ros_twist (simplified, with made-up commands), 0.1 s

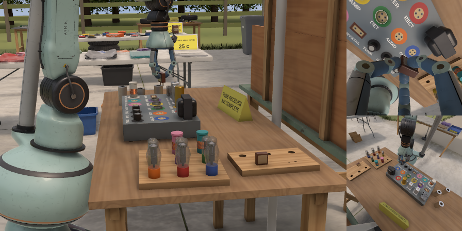R 314 21 210, -1 -1 -100, -6 -100 2, 14, tips 0 -15 145, 12 7 145, -13 8 145. Base. Camera -421 -1279 459, 50 83 -26, 85 -52 -2

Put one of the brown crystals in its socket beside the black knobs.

twist: {linear: {x: -0.052, y: 0.227, z: -0.008}, angular: {x: -0.02, y: -0.04, z: -0.54}}
gripper: {position: 0.000}
thumb: {thumb_x: 0.000, thumb_y: 0.000, thumb_z: 0.000}
index: {index_x: 0.000, index_y: 0.000, index_z: 0.000}
middle: {middle_x: 0.000, middle_y: 0.000, middle_z: 0.000}
cmd_vel: {linear: {x: 0.000, y: 0.000}, angular: {z: 0.00}}
